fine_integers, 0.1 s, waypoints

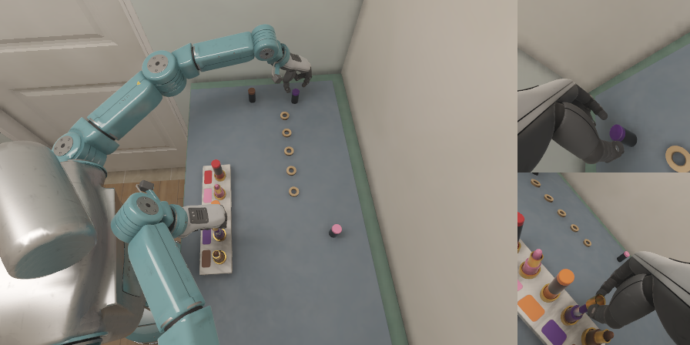R 420 -10 131, 0 0 -100, 100 -1 0, 6, tips 17 32 124, 17 60 125, 7 45 63. L 757 401 81, 0 0 -100, -99 -16 0, 26, tips 16 -19 124, 15 -76 126, 6 -43 75. Base. Camera 501 -217 799, 8 43 -90, 97 -24 -3
41976,-970,13079,-22301,-22119,-11,592,1671,3191,12406,1662,6042,12549,681,4524,6293,75704,40108,8142,-23934,20307,-12,2575,1551,-1869,12406,1516,-7555,12558,648,-4333,7452,0,0,0

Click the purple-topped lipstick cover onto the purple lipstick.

41976,-971,12879,-22236,-22224,17,0,1805,4613,11987,1749,4607,12023,672,4436,6285,75893,40038,7742,-23956,20307,-139,2578,1558,-1878,12407,1511,-7538,12555,650,-4332,7440,16,-28,5
